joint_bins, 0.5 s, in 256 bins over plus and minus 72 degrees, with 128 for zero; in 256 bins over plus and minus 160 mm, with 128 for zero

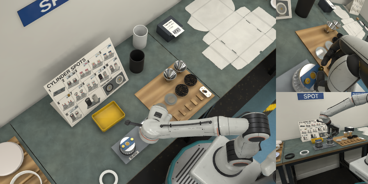R joints -38 3 108 -66 102 87, 479 164 86, 1 0 -100, 31 -95 0, 7, tips 25 46 155, 25 88 157, 9 62 103, -14 57 92, -31 56 82. Torso joints 325. Base. Camera 214 678 1566, 26 -36 -89, -76 -65 4

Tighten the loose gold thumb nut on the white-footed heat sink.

128 120 136 129 113 117 13 128 128 128 128 128 128 128 128 128 128 128 129 128 127 130 128 128 128 128
